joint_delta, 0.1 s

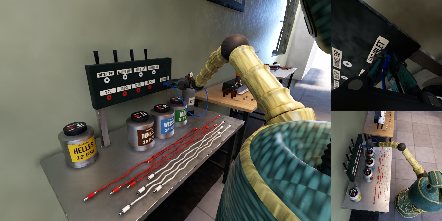R joints 130 21 -21 75 -66 60 -57, 1015 -544 331, 92 38 -7, 4 -26 -97, 14. Torso joints 501. Base. Camera 81 315 638, 69 -60 -39, -66 -75 0

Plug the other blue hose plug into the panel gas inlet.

R493499502488500497507486 B500500500
